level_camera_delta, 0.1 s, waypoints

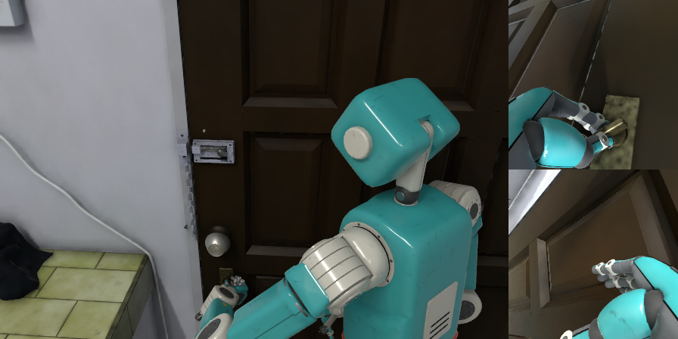R 149 804 710, 0 100 0, -59 0 81, 63, tips 10 -8 81, 14 69 82, 3 70 83, -8 70 80, -19 69 68. L -67 748 791, -29 13 95, -74 -66 -14, 0, tips 9 -24 82, 14 -33 83, 4 -35 82, -8 -28 80, -18 -31 72. Camera 1523, 0 47 88, 100 1 0

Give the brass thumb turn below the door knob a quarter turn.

R500500500500500500500 L502503500501501512501t509464470i497519488m499507497r500500500l500500500
